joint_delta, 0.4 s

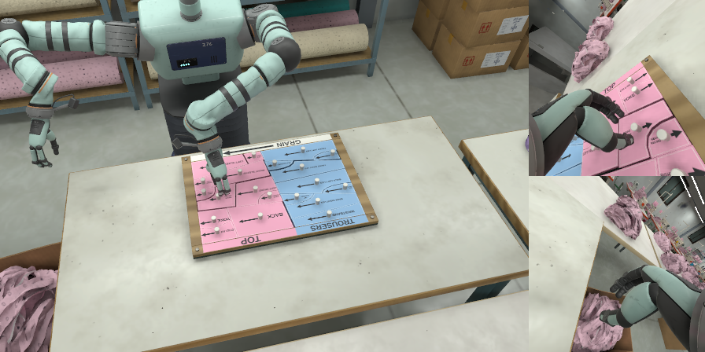R joints 138 117 -115 122 -132 82 -143, 488 -444 132, 0 1 -100, 90 -44 -1, 32, tips 12 17 105, 20 61 105, 5 62 105. L joints 121 30 -98 81 -135 90 -106, 631 -9 58, 0 0 -100, -95 -32 0, 29, tips 12 -18 105, 20 -60 106, 5 -58 105. Torso joints 126. Base. Camera 1397 -29 990, -64 12 -76, 21 98 -1

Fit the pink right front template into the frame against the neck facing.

R500500500500500500500501t500500499i500500500m500500500 L586615503621542570487503t500501500i500498500m500497500 B500500500
